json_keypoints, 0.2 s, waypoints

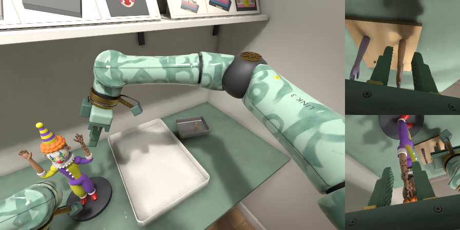R 529 55 285, 3 46 -89, -100 7 0, 29. L 404 273 69, -1 46 -89, -100 1 2, 29. Base. Camera 161 -35 599, 73 -31 -61, -39 -92 0
{"right": {"points": [525.6, 0.0, 391.7, 553.5, 53.1, 284.9, 504.7, 56.6, 285.0]}, "left": {"points": [405.3, 218.1, 175.7, 379.5, 273.5, 69.5, 428.9, 272.9, 68.7]}, "base": [0.0, 0.0, 0.000]}

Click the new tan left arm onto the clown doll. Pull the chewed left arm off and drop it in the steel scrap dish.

{"right": {"points": [527.0, 18.5, 382.8, 554.1, 72.4, 276.5, 508.2, 75.3, 276.2]}, "left": {"points": [403.8, 236.4, 168.7, 379.9, 292.6, 62.8, 426.2, 292.1, 62.2]}, "base": [0.0, -0.2, -0.001]}
